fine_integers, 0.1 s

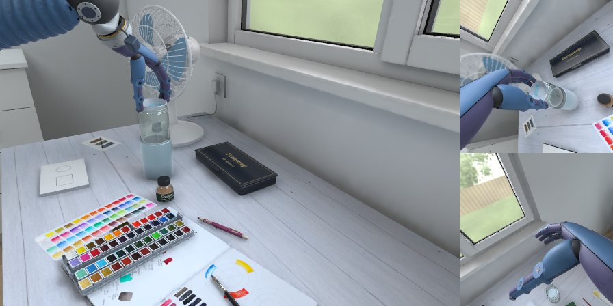R 662 -103 469, 70 55 -45, 62 -79 0, 116, tips 15 -27 139, 23 111 142, 6 111 142, -11 111 137. L 728 517 202, -9 12 -99, -92 -40 3, 61, tips 16 -39 147, 23 -116 140, 6 -116 145, -15 -148 125. Camera 516 -170 421, 50 75 -44, 84 -54 2
66238,-10324,46872,-22829,-7913,-14080,11620,1503,-2702,13872,2305,11069,14224,606,11095,14215,-1055,11149,13747,72768,51742,20188,-25789,16919,2131,6127,1618,-3944,14666,2335,-11577,13980,603,-11566,14502,-1538,-14758,12523

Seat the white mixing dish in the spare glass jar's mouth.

66234,-10311,46879,-22814,-7908,-14094,11620,1502,-2701,13873,2305,11069,14224,606,11094,14215,-1056,11148,13747,72763,51750,20064,-25786,16913,2121,4632,1689,-4479,14561,2347,-11211,14116,610,-11436,14522,-1530,-14753,12541
